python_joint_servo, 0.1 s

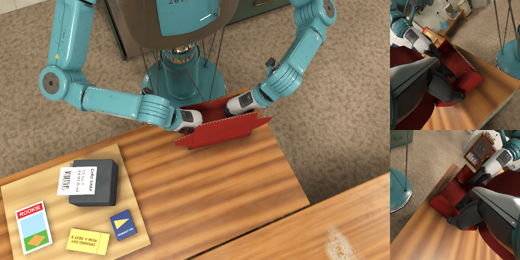R joints 50 38 -50 106 71 -78 -32, 444 -135 31, -1 -13 -99, 14 98 -14, 0, tips 16 35 124, 17 54 123, 7 45 62. L joints 60 21 -58 90 74 -80 -44, 464 35 39, 2 10 -99, 15 98 11, 23, tips 15 -20 125, 15 -73 125, 6 -44 75. Torso joints 269. Base. Camera 784 -237 930, -34 13 -93, 37 93 -1
right.servo_j([0.875, 0.669, -0.871, 1.855, 1.233, -1.362, -0.554])
right.gripper.move(0.000)
right.move_thumb(0.016, 0.035, 0.124)
right.move_index(0.017, 0.054, 0.123)
right.move_middle(0.007, 0.045, 0.062)
left.servo_j([1.056, 0.364, -1.012, 1.574, 1.299, -1.404, -0.764])
left.gripper.move(0.023)
left.move_thumb(0.015, -0.020, 0.125)
left.move_index(0.015, -0.073, 0.125)
left.move_middle(0.006, -0.044, 0.075)
torso.move(0.269)
base.move(0.000, 0.000, 0.000)

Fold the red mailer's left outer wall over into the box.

right.servo_j([0.864, 0.670, -0.874, 1.845, 1.232, -1.352, -0.565])
right.move_thumb(0.018, 0.051, 0.118)
right.move_index(0.018, 0.048, 0.121)
left.servo_j([1.048, 0.376, -0.999, 1.569, 1.319, -1.399, -0.784])
left.gripper.move(0.000)
left.move_thumb(0.017, -0.044, 0.119)
left.move_index(0.018, -0.050, 0.119)
left.move_middle(0.006, -0.044, 0.072)
